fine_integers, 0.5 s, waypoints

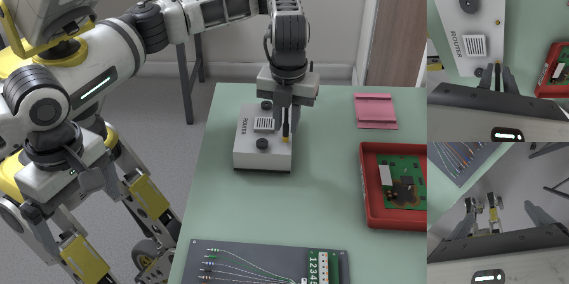R 301 -221 212, 0 0 -100, 0 -100 0, 110. L 395 223 101, 0 0 -100, 98 22 0, 23. Base. Camera 733 -459 725, -46 60 -66, 82 56 -7
30100,-22105,21234,-31411,13,10,11000,39451,22323,10123,19656,24485,8,2254,0,0,0

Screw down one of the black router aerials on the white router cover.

30103,-22104,21262,-31410,10,4,11000,39422,22301,10110,4351,31108,-9,2254,2,-6,-4
